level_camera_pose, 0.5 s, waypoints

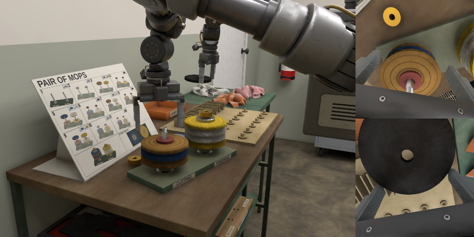R 136 240 1481, -6 100 6, 51 -3 86, 107. L -51 271 862, 1 100 -1, 96 -1 28, 110. Camera 405, 0 28 96, 100 0 0
R534560620494600506551497586107 L487568465501600499596499528110

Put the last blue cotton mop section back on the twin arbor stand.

R534560620494600506551497586097 L487568497500600500590500456110
